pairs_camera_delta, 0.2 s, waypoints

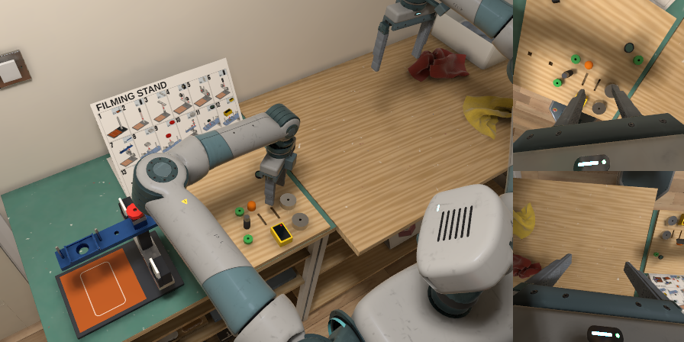R 386 -309 1284, -2 65 76, -90 33 -30, 128. L 51 55 1284, -2 65 76, 41 -68 60, 64. Camera 1123, 2 -64 -76

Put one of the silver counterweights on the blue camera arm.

R: position x=+0 y=+0 z=+0 rotation rx=+0.0 ry=+0.0 rz=-0.1 | L: position x=+35 y=+8 z=+39 rotation rx=+0.5 ry=-0.4 rz=-0.7
